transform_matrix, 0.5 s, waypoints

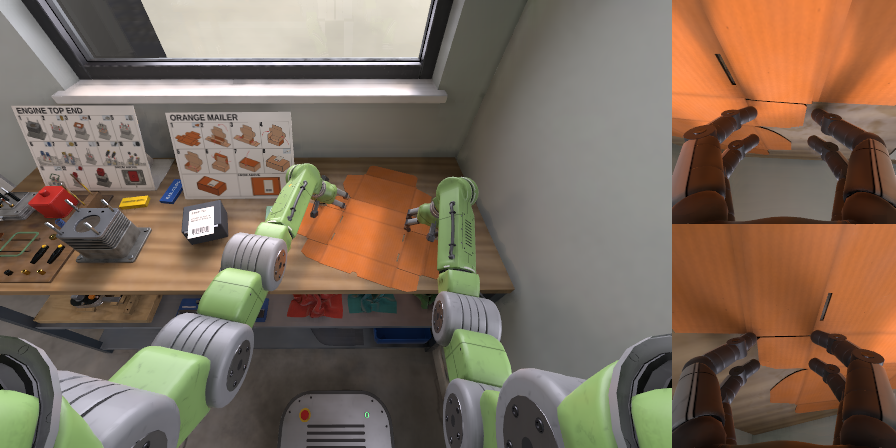R 635 -288 875, 30 4 -95, 27 96 13, 60, tips 18 -38 147, 18 38 147, -18 38 147, -18 -38 147. L 762 7 879, 47 -33 -82, 43 90 -12, 60, tips 18 38 146, 18 -38 146, -18 -38 146, -18 37 146. Base. Head 0 52. Camera 111 0 1569, 61 0 -79, 0 -100 0
right matrix: -0.915 0.267 0.302 0.635 0.292 0.955 0.041 -0.288 -0.278 0.125 -0.952 0.875; gripper: 0.060; thumb: 0.018 -0.038 0.147; index: 0.018 0.038 0.147; middle: -0.018 0.038 0.147; ring: -0.018 -0.038 0.147
left matrix: -0.775 0.426 0.466 0.762 0.296 0.897 -0.327 0.007 -0.558 -0.116 -0.822 0.879; gripper: 0.060; thumb: 0.018 0.038 0.146; index: 0.018 -0.038 0.146; middle: -0.018 -0.038 0.146; ring: -0.018 0.037 0.146
base: 0.000 0.000 0.000
head: -0.002 0.906

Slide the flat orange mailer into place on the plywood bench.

right matrix: -0.965 -0.020 0.262 0.570 0.016 0.991 0.132 -0.231 -0.263 0.132 -0.956 0.871; thumb: 0.019 -0.039 0.147
left matrix: -0.854 0.321 0.410 0.698 0.227 0.938 -0.262 0.020 -0.469 -0.130 -0.874 0.874; thumb: 0.018 0.038 0.147; ring: -0.018 0.038 0.146
